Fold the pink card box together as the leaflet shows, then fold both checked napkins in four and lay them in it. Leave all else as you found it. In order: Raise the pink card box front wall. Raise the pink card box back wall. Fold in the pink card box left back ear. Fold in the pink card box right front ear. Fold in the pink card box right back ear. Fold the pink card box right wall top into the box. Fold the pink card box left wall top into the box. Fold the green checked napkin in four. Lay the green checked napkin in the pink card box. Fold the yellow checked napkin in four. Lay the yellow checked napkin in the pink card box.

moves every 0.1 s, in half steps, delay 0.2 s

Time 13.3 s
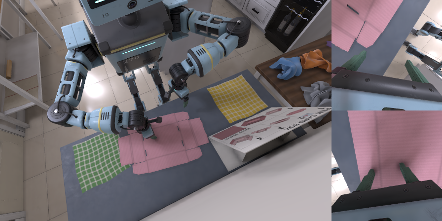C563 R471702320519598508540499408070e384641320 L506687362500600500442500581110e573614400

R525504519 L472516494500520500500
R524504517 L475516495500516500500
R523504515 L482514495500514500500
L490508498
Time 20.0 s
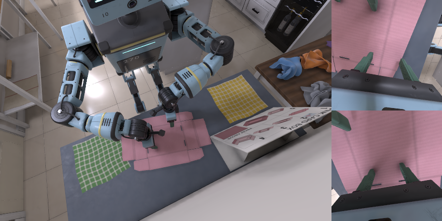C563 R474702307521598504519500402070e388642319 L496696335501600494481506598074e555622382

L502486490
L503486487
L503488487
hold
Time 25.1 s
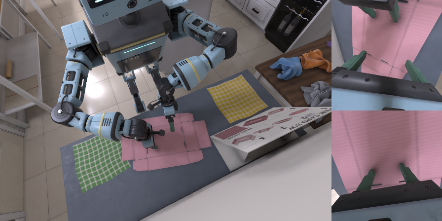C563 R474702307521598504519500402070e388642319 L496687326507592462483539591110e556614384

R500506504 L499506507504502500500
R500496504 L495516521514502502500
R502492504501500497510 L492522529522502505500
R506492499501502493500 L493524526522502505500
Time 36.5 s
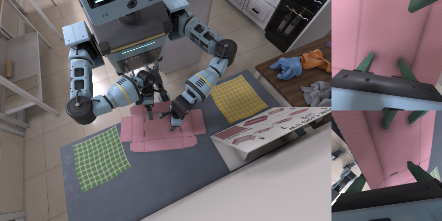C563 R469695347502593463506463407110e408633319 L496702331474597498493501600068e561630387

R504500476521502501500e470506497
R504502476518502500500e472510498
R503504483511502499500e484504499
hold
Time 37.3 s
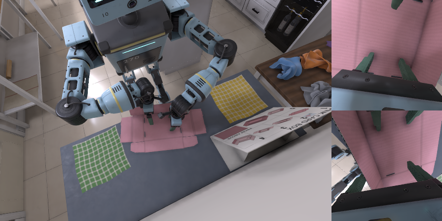C563 R470693341501598482507482402110e399632318 L496702331474597498493500600070e561630387

R500508509496500500492
R500508509496500500492
R500508509496498500492
R499508512496498500492
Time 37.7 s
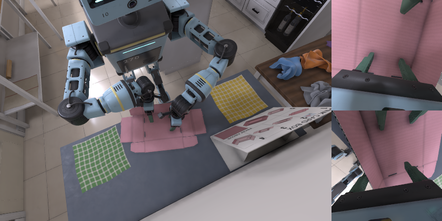C563 R470694343501598480507479402095e401633319 L496702331474597498493500600070e561630387

R499508512496500500492
R498508510497500499492
R498506510497500499492 L500508504
R498506510496498500492 L500498504
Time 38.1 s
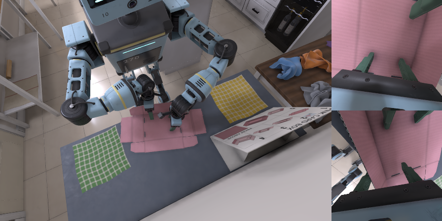C563 R470696346502597477508477403080e403634319 L496702331474597498493500600070e561630387

R498506510496498500492 L500486504
R499504507498500501492 L507470501501498502500
R500502504503500501492 L514462497501494502500e512472510
R502500499514500502492 L518462500502492499500e512472510
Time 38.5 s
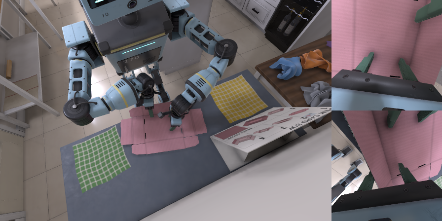C563 R469697348503597474508474404064e405635319 L496702331474597499493500600070e561629387

R500500496526500503492 L520464504502492499500e512478512
R499500494533500504492 L523468506503492501500
R501500493535500503492 L527468509503490501500
R502500495535502503492 L529474514503490501500
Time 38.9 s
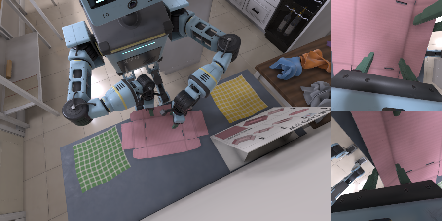C563 R469697349501598481509481402048e402636319 L499694332474597498489499599070e564624389

R502498495532502502492 L533474517502492499500
R502500495530500501492 L535476521502492499500
R502502495528500502492 L537478524503492501500
R500502496526500503492 L541482529503492501500
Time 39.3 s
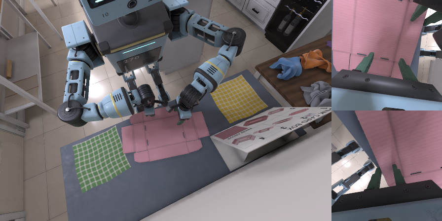C563 R470697347499600510508510401032e396639319 L506687335474597498481497598070e569621394

R500500496519500502492 L545484531503492501500e529486539
R498502501500500500492 L546486533503492501500
R500500504479500499493e504480496 L547488537502492499500
R501500506470500497495 L551492544502492499500
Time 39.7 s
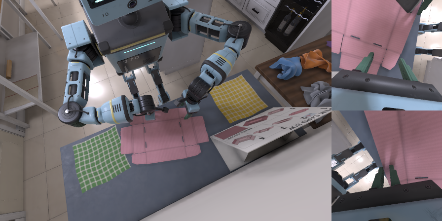C563 R470697346498596527509527404016e395642319 L513683340474597498476496597070e576619403

R498500505467500496497 L554494547503492501500
R498500505474500497497 L557494548503492501500
R499500503481500498500 L554496547502494499500e527494563
R501500502489500501500 L533500530502496499500e515492539
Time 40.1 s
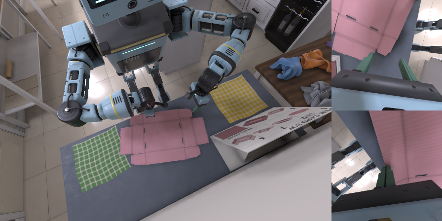C563 R469697347499600509509509401001e396638319 L526680350474596497469494595070e583618415

R500500500 L510500511e504498512
Le500500500
hold
hold
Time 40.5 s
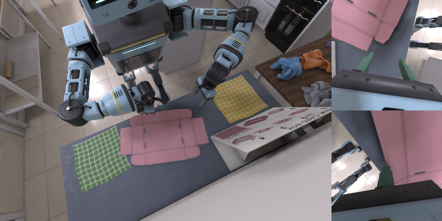C563 R470697348500600500509500400000e398637319 L534680356474597497466494594070e587618424

hold
R497488508 L486502476500502500505
R495478513497500499508 L471504450500504500500
R497482508489500496500 L460506437498506501500
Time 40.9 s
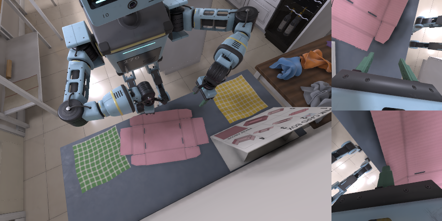C563 R469697348499600500509500400000e398637319 L533680356474597497466494594072e587618424

R501492502479498497507 L455508433496506502504
R504496500474498497500 L452510430496506502500
R506496499474498497506 L450514427496506502504e452504426
R505496497474498497500 L448516427496508502500
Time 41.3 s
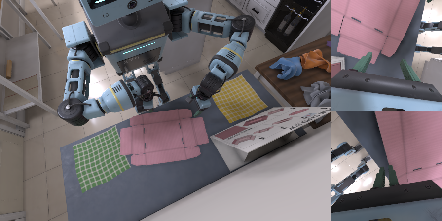C563 R469694349502599489509489401012e400634318 L524681342473596497470494595079e581619410

R505496497474498497505 L448518432496508500504
R504496498472498498500 L449524438496508502500
R506494499472498498506 L452524444496508502504
R506496499474498497500e540484509 L456526452496508502500
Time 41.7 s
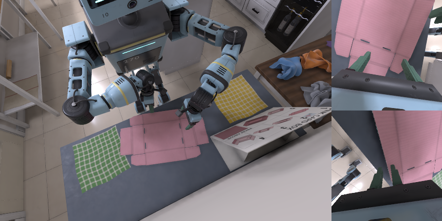C563 R470693349504596472510472405023e406632319 L514685328472596497475496597087e570621395

R505496497474498497506 L459528458496508500504e454516461
R505494497474498497500e544474512 L463528467496508500500e457514468
R504496498476500496500e546464515 L465530475496506502500
R504504494486500498500 L471530483496506502500
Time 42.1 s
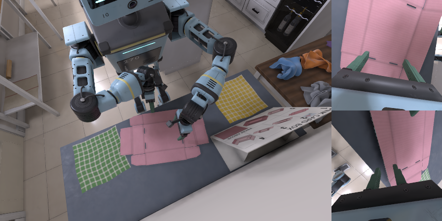C563 R472692348506587451511451414035e415629321 L503691316471596497483498598095e559626385

R502514490 L476528487496506502505
R500518487 L479524490498506501500
R500520487 L484522495498504501500
R503518487 L491518500
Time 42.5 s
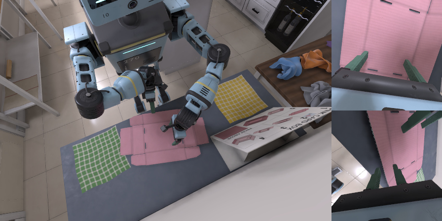C563 R472693347507582443510443419035e420625323 L497697313469595497487499599100e552630380

R503518487 L498516501
R502518486 L500514500
R500516487 L500514500
R501510493 L500516500
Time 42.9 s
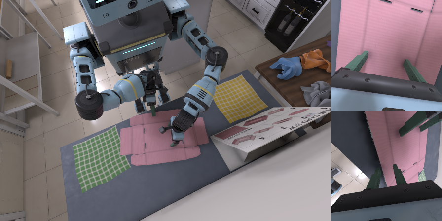C563 R473697344507582444510443418035e419627322 L495701312469595496488500599100e551633379

L500514500
L500516500
hold
hold
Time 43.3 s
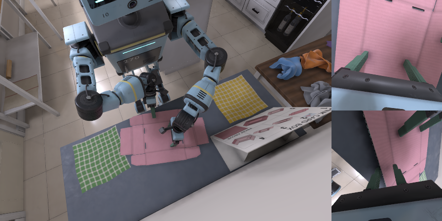C563 R473699343507582443510443418035e418628322 L495702312469595496488500599100e550634379

R501498488
R503496479
R503494479
R504492480
R503492479e493484499
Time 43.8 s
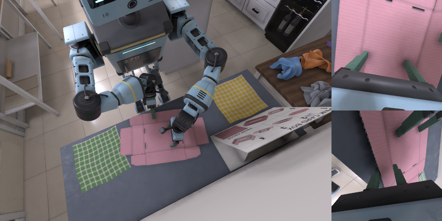C563 R473698341507582444510443418035e417628321 L495702312469595496488500599100e550635379

R504492476
R504494476
R503494479
R502496481
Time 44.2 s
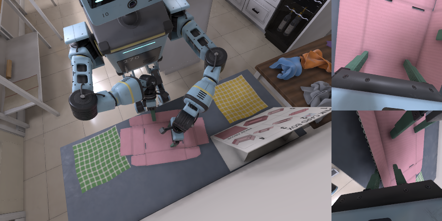C563 R474696337507582444510443418035e415625321 L495702312469595496488500599100e550634379

R503498483498500501492
R503502492
R501506502500500500492
R501508506502500499492
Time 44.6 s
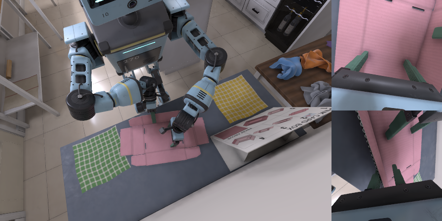C563 R474696334507582443510443419028e413624320 L495702312469595496488500599100e550634379

R499508507502500499492
R499508507502500499492
R499508507503500501493
R500504504501500502495
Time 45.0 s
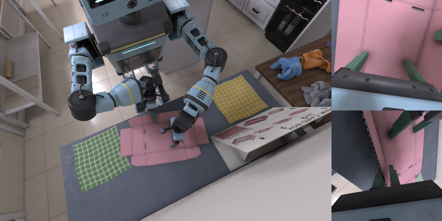C563 R474697335507582444510443418012e413625321 L495702312469595496488500599100e550634379

R500502500500500500497
hold
R500502500502498499497
hold
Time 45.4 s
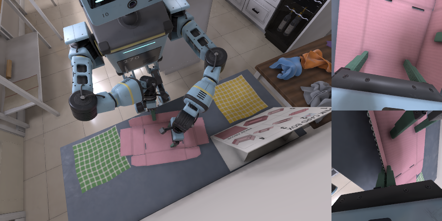C563 R474698336507583444510444418003e414626321 L495702312469595496488500599100e550634379

hold
L500504504
L502492504502502499503
R500502500510500502500 L508484503502500499503
R501500497519500502500 L516476501500498500494e512478505
R501500497523500502500 L523474506501496497500
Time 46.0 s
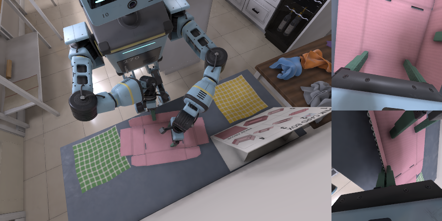C563 R473698336507582444510443418002e414626321 L495702312469595497489500599102e550634379

R501500497526500503500 L527472509501494497492
R500500496530500503500 L530472512502494499497
R502500495533500504500 L535472516502494499495
R502502495536500505500 L538472522503494496500
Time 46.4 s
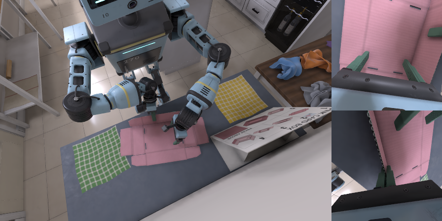C563 R474697336505589455511454412002e409625319 L499697313471596496486499599095e554630381

R501502493538500504500e471504496 L540472527503494496496
R501502493538502504500 L544472534504494498500
R501502493538502504500 L546474539504492498497
R501502493538500504500 L547476546503492496500e545478545
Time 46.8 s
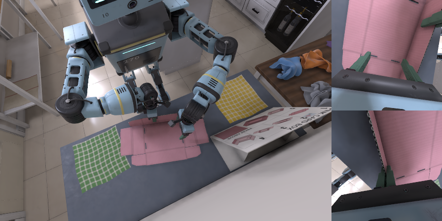C563 R474697334502598482513482403002e402626318 L508690318473596496481498598086e561625387

R501504493538500504500 L550478551503494496497e545476549
R501504493537502502500 L551480557504494498500e545480556
R501504493537502502500 L553484561504492498496e546486562
R501504493538500504500 L550488565504492498500e543488564
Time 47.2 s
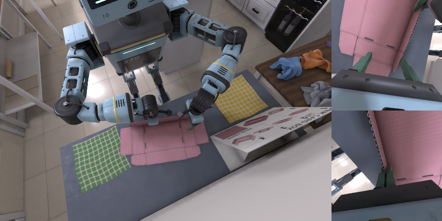C563 R474697333498600510513510401002e400630318 L519684328475597496475497597080e571621396

R502504495538500504500 L549488567504494498500
R502504495535502503500 L549490567503494496500
R500506496535500503500 L548496570503494496495
R500504496535500503500 L544494565504494498500
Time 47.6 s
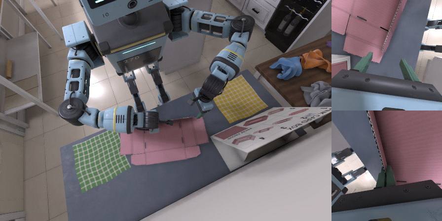C563 R474697331495593537512537408002e401635319 L530681342476597497470496595076e581618411

R500504496533500504500 L540496563504494498500
R500504496529500504500 L537498557e521500561
R501504497523502502500 L531500549502498499500e513496554
R502502499517502503500 L516500528502498499500
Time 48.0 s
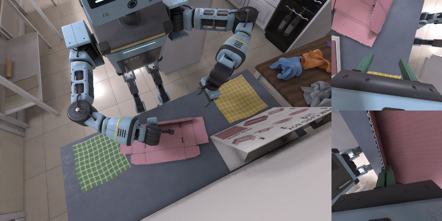C563 R474697330492580559510560420002e406642320 L540680357479598497465495594071e587618426

R500502500512500501500 L504500509502498499503
R499502498
L500500500500500500496
R501500502493500499500
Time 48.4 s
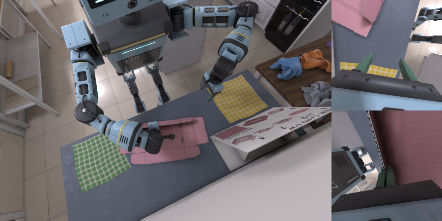C563 R474698330491571569509570429002e409645322 L544680364479598498464495593074e589618434

R499498503486500498500
R499498503478500495500e475474490
R500498504471500496500
R500498504469500495500
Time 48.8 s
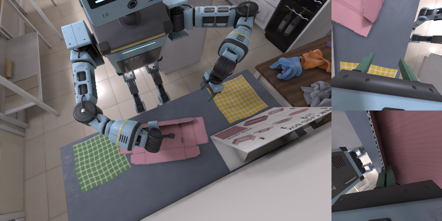C563 R474698330491575565509566425002e408644321 L544680364479598498464495593070e589618434

R498498505466500495500
R498498505465498493500
R499498507466498495500
R500500504466500495500
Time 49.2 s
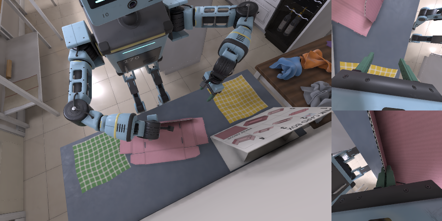C563 R474697331494589545510545412002e402637319 L544680364479598498464495593070e589618434

R500502504466500495500e492468497
R501502506469498495500
R500502504473498495500
R499502503478498495500
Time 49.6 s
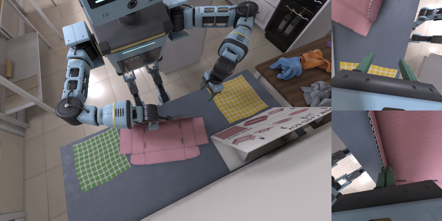C563 R474697332497598519511520403002e399631318 L544680364479598498464495593070e589618434

R499504503483500497500
R499504503490500498500
hold
hold
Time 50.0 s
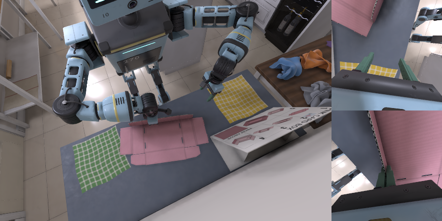C563 R474696333500600501512501401002e400627318 L544680364479598498464495593070e589618434

hold
R499500507502506499500
R497498517502512499500
R498498523502514499500
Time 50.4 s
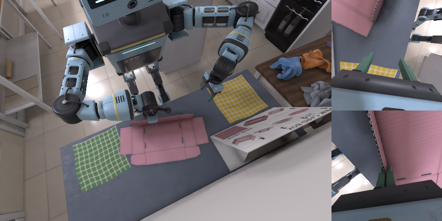C563 R474696333500600499512499401002e400627318 L544680364479598498464495593070e589618434

R501498524500516500500
R504498522500518500500
R505500520502518499500
R507500519503520501500
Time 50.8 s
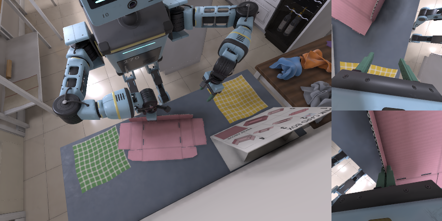C563 R474696338500600499502499400002e400627318 L544680364479598498464495593070e589618434

R509500518500522500500
R511500517500522500500
R513500518500522500500e517496503
R514500515500524500500e520496504
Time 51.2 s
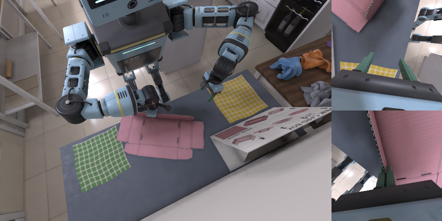C563 R475696342500600500486500401002e403628319 L544680364479598498464495593070e589618434

R516500514502526499500e520498504
R518500513502526499500
R519500511500526500500
R521500510500528500500
